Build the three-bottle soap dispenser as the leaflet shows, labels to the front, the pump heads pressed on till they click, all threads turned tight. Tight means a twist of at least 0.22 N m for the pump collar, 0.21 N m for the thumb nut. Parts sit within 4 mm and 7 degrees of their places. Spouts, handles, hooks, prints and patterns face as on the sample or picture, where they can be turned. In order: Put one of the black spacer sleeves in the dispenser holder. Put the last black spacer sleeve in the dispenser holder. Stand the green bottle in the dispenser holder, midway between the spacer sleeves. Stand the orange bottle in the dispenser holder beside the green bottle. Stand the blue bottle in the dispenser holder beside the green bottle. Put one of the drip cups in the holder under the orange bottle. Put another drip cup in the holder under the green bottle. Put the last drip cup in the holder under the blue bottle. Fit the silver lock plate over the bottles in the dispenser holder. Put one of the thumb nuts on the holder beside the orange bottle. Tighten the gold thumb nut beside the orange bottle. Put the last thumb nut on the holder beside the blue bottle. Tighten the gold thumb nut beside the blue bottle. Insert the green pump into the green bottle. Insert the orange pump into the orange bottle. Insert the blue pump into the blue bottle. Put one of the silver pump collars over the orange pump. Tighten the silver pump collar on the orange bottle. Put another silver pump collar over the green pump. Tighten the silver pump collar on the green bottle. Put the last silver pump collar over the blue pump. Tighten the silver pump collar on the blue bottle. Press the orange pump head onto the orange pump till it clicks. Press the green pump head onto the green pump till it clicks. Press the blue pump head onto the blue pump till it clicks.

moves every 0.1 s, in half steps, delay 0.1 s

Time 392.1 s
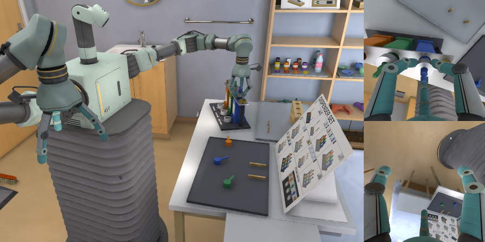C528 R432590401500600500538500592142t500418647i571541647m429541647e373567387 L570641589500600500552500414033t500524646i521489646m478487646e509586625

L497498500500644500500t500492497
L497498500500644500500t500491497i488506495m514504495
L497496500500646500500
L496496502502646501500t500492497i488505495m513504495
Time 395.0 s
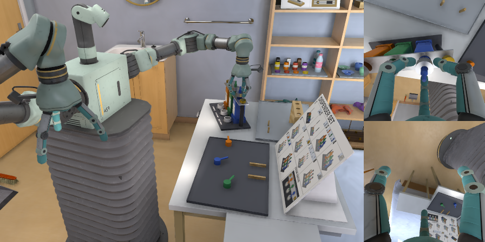C528 R432590401500600500538500592142t500418647i571541647m429541647e373567387 L570641589500600500566500425043t500530646i525486647m474485647e509587625

L497498500500362500500
L497498500500362500500
L497498500500362500500
L499498502501364498500
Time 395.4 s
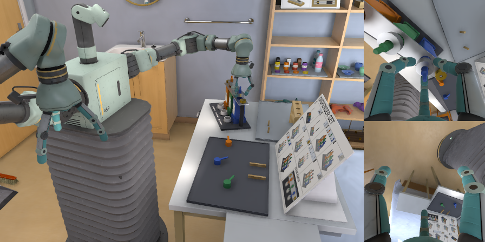C528 R432590401500600500538500592142t500418647i571541647m429541647e373567387 L570641589500600500600500495043t500530646i525486647m474485647e510589625

L497498500500364500500
L499498502500364500500
L497498500500362500500
L497496500500362500500
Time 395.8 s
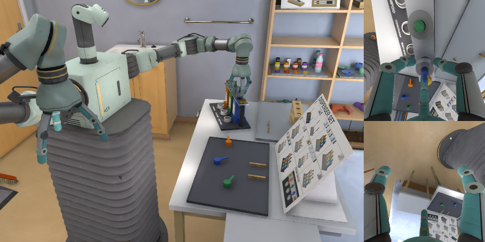C528 R432590401500600500538500592142t500418647i571541647m429541647e373567387 L570641589500600500574500567043t500530646i525486647m474485647e510591625

L497498500500362500500
L497496500500364500500
L499498502500364500500
L498496499500364500500
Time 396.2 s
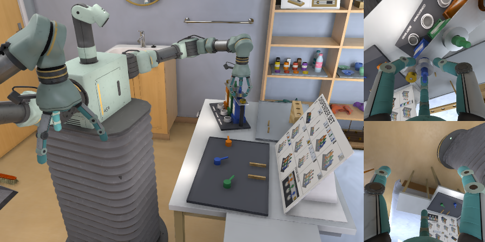C528 R432590401500600500538500592142t500418647i571541647m429541647e373567387 L570641589500600500504500600043t500530646i525486647m474485647e510594625

L498498499500362500500
L498498499500362500500
L497498500500378500500t500495500i495502500m504503500
L497498500500406500500
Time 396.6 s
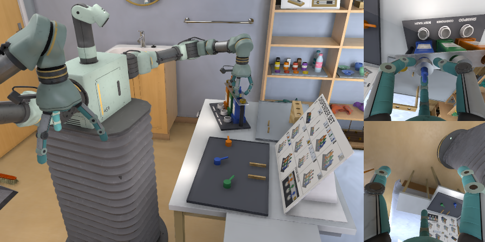C528 R432590401500600500538500592142t500418647i571541647m429541647e373567387 L570641589500600500432500573042t500529646i525486647m475485647e511596625

L497496500500440500500i495502500m504503500
Lt500495500i498501500m502501500
Lt500497499i495503498m505503498
L499498502t500488495i484509492m516509492
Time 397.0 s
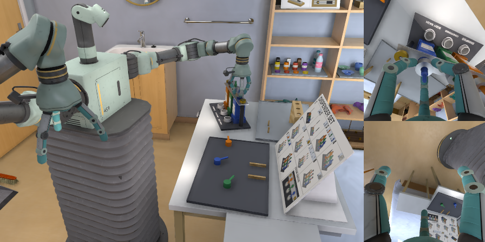C528 R432590401500600500538500592142t500418647i571541647m429541647e373567387 L570641589500600500415500553035t500525647i522487647m477486647e511597624

Lt500481491i475514486m525515486
Lt500479490i473515484m527516484
L497496500m526516485
L497496500500518500500
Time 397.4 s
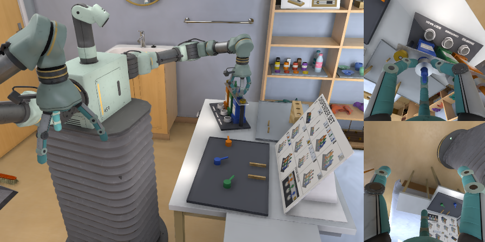C528 R432590401500600500538500592142t500418647i571541647m429541647e373567387 L570642589500600500415500553032t500523646i520488646m479488646e511597624

L497496500500556500500
L497496500500594500500
L499496502500618500500
L499496502500626500500
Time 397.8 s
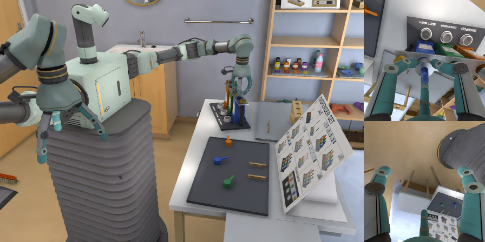C528 R432590401500600500538500592142t500418647i571541647m429541647e373567387 L570642589500600500445499584031t500524646i520488646m478489646e511596625

L499496502498628499500
L497496500498628499500
L497496500498628499500
L497496500500628500500
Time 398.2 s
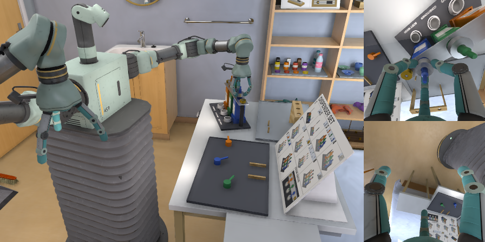C528 R432590401500600500538500592142t500418647i571541647m429541647e373567387 L570642589500600500516500599031t500524646i519488646m478489646e510593625

L499496502500628500500i476516485m527513485
L497496500500626500500
L498496499500626500500
L498496499500628500500
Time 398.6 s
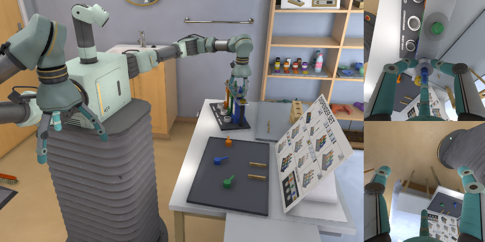C528 R432590401500600500538500592142t500418647i571541647m429541647e373567387 L570642589500600500578500563031t500524646i520488646m478488646e510591625

L498496499500628500500
L497496500500618500500
L497496500500596500500
L497496500500576500500
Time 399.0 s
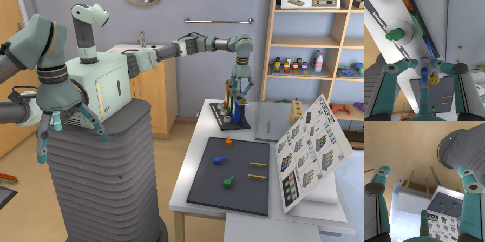C528 R432590401500600500538500592142t500418647i571541647m429541647e373567387 L570642589500600500600500499031t500524646i520488646m478488646e510589625

L497496500500562500500
L497496500500558500500
L497496500500556500500
L497496500500556500500
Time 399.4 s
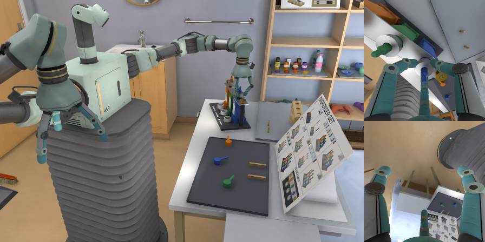C528 R432590401500600500538500592142t500418647i571541647m429541647e373567387 L570642589500600500593500464031t500524646i520488646m478488646e510588625

L497496500500556500500
L497496500500556500500
L497496500500556500500
L497496500500556500500
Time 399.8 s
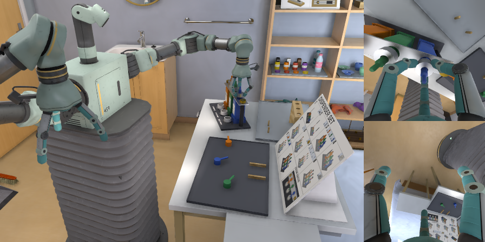C528 R432590401500600500538500592142t500418647i571541647m429541647e373567387 L570642589500600500577500436031t500524646i520488646m478488646e509588625

L497496500500556500500
L497496500500556500500
L497496500500556500500
L496496499500558500500t500480490i478518485m528512485
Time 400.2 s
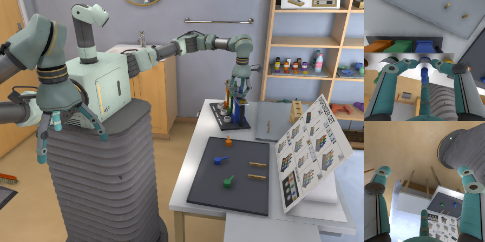C528 R432590401500600500538500592142t500418647i571541647m429541647e373567387 L570642589500600500553500415031t500524646i518487646m477490646e509587625

L496496499500558500500
L496496499501552498500i480520486m530508485
L496496499501540498500i481522485
L497496500500494500500i482524485m532505485
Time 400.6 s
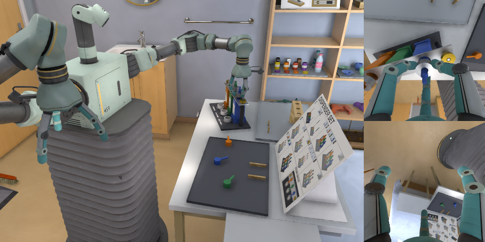C528 R432590401500600500538500592142t500418647i571541647m429541647e373567387 L570642589500600500526500403031t500523646i516484646m476493646e509586625

hold
Li483526485m532504485
hold
hold
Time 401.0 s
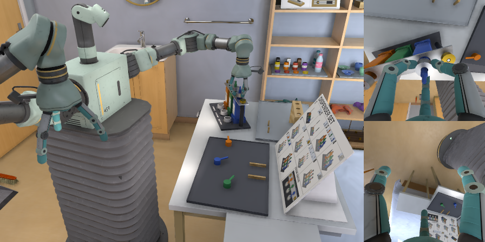C528 R432590401500600500538500592142t500418647i571541647m429541647e373567387 L570642589500600500535500406031t500524646i519486646m477491646e509586625

Lt500484493i482516489m522507489
Lt500495498i495507497m508501497
L497496500500500500500t500501500i501500500m499500500
L497494500t500502500i502499500m499498500
L497480500t500503500i503499500m498498500
L498464496500504500500
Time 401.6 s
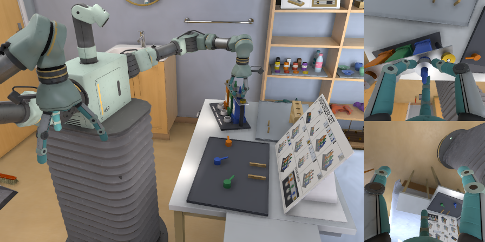C528 R432590401500600500538500592142t500418647i571541647m429541647e373567387 L570642589500600500535500406036t500526646i521484647m475491646e509586625

L501448471500512500500
L503448441501522498500i502499500m499499500
L506470406500526500500t500501500i503500500m500497500
L510500384500524500500i503501500
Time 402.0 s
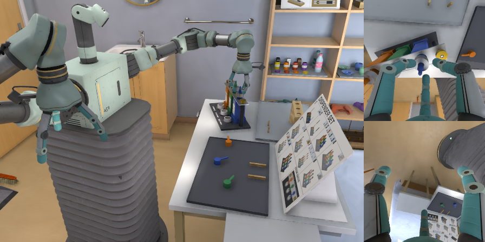C528 R432590401500600500538500592142t500418647i571541647m429541647e373567387 L571634583500600500528500404040t500528646i523484646m474489646e512582620

L503524372500524500500m500497500
L493536369500524500500t500501500
L472540374500526500500
L455540381498524499500
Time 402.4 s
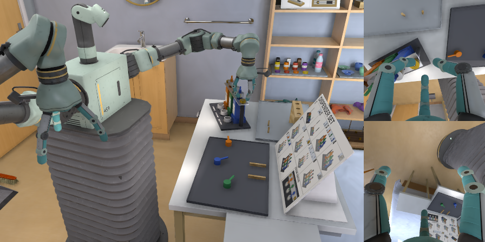C528 R432590400500600500538500592142t500418647i571541647m429541647e373567387 L571638562500600500514500401042t500529646i525485646m474486646e519583607

L433540391498526499500
L419544400498526499500m500499500
L415556412500526500500
L420572426500526500500
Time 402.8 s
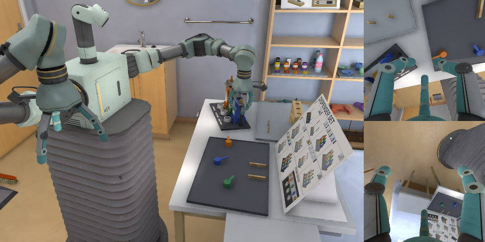C528 R432590401500600500538500592142t500418647i571541647m429541647e373567387 L561646543500600500498500400043t500529646i525485646m474486646e522587602

L435592443500526500500
L453604459498526499500t500501500i500501500
L472594477497522500500t500495499i493505498m507504498
L485572490499516502500t500498500i499501500m502501500
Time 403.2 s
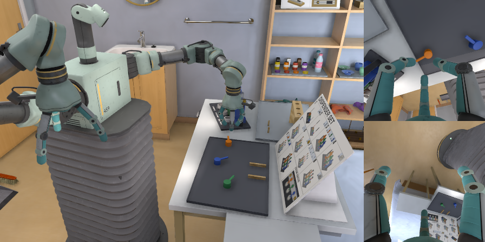C528 R432590400500600500538500592142t500418647i571541647m429541647e373567387 L551661533501600501483501401043t500530646i525485646m474485646e524596598

L494540498t500493498i491505497m509505497
L496518502t500501501i503499501m498499501
hold
Li505497502
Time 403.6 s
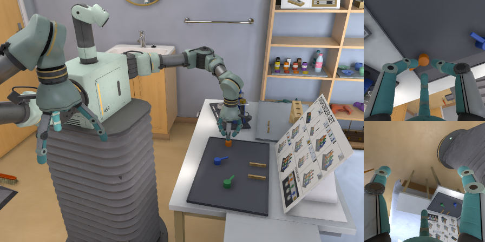C528 R432590401500600500538500592142t500418647i571541647m429541647e373567387 L549669532500600500478500402033t500526646i521488645m479488645e525599597

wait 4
L500498503
hold
hold
hold
L500512503498498499500
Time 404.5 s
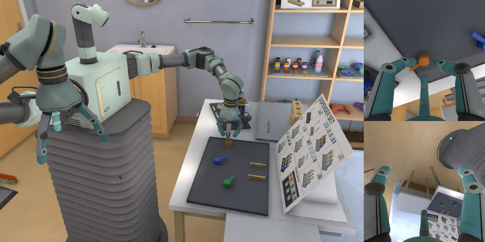C528 R432590400500600500538500592142t500418647i571541647m429541647e373567387 L550669532500600500478500402039t500527647i524486647m476486646e525599597

L500528503t500496500i496502500m503502500
L500540503t500495500i495503500m504502500
L500540503501498498500t500495500
L499528502t500495500i495503500m504502500
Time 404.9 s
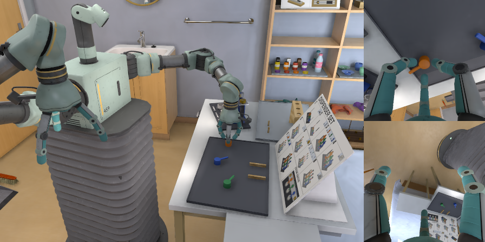C528 R432590400500600500538500592142t500418647i571541647m429541647e373567387 L550674532500600500479500402032t500524647i521488647m479488646e524602597

Lt500495500i495503500m504502500
Lt500495500i495503500
Lt500497500i497502500m504502500
Lt500496498i494504497m505503498
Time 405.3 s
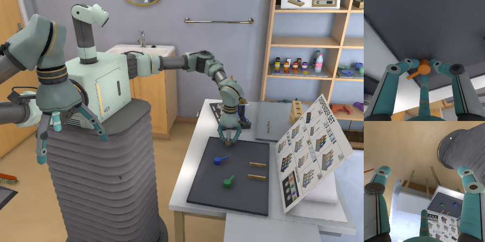C528 R432590400500600500538500592142t500418647i571541647m429541647e373567387 L550676532501600500480501402024t500519647i517490648m482489647e525603597

Lt500489494i484509491m514508492
Lt500482490i476514484m522513486
Lt500481490i476514484m523513486
L499488502500496500500t500487494i483510490m515509492
L498474503500492500500
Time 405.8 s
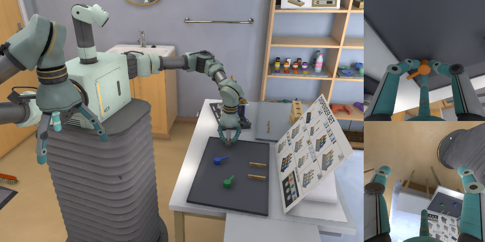C528 R432590400500600500538500592142t500418647i571541647m429541647e373567387 L550676532501600501480501402021t500518646i516491646m483490646e525603597

L497448515500476500500t500488494
L494420535498458499500
L493404561498444499500
L488404585499440502500
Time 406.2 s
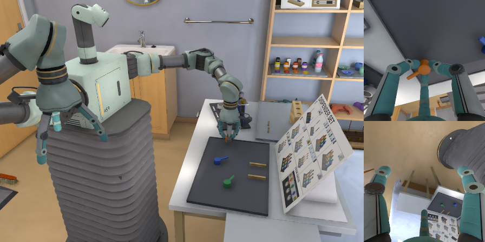C528 R432590400500600500538500592142t500418647i571541647m429541647e373567387 L550668535501600500495500400021t500518646i516491646m483490646e523598602

L484416604499444502500
L483426616499450502500
L484436622500452500500
L486440623502450501500t500486494i482511490m517509491
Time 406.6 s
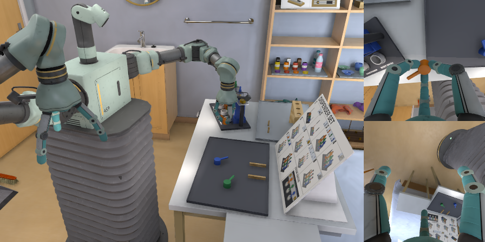C528 R432590401500600500538500592142t500418647i571541647m429541647e373567387 L547654553501600500527499404021t500518646i516491646m483491646e515593618

L490444623502448501500t500487494i483510490m516508492
L496444625502446501500t500486494i482511490m517509491
L503444626500446500500t500487494i483510490m515508492
L512444624500446500500
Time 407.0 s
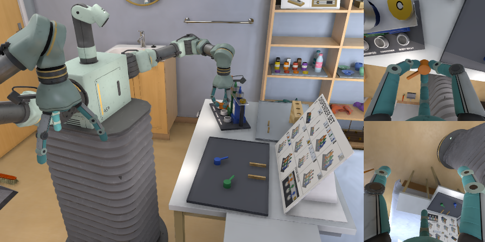C528 R432590401500600500538500592142t500418647i571541647m429541647e373567387 L546644573500600500555500416021t500518646i516491646m483490646e504590632

L520444623500446500500
L530442620502444501500i482511490m517509491
L537442617502446501500
L543444615502448501500
